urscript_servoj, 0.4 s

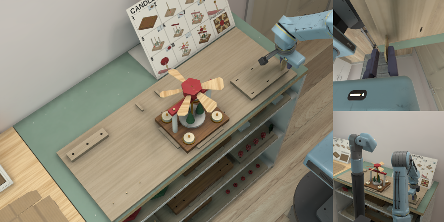R joints -42 20 -35 120 -12 53 85, 455 60 82, 0 -17 -98, 100 -2 1, 22. Torso joints 451. Base. Camera -96 1037 1400, 43 -33 -84, -66 -75 -5
servoj([-0.7314, 0.3459, -0.6080, 2.0882, -0.2119, 0.9199, 1.4768])
rq_move(177)
set_torso([0.451])
set_base([0.000, 0.000, 0.0000])

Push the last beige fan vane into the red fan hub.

servoj([-0.7304, 0.3449, -0.6061, 2.0891, -0.2130, 0.9177, 1.4707])
rq_move(255)
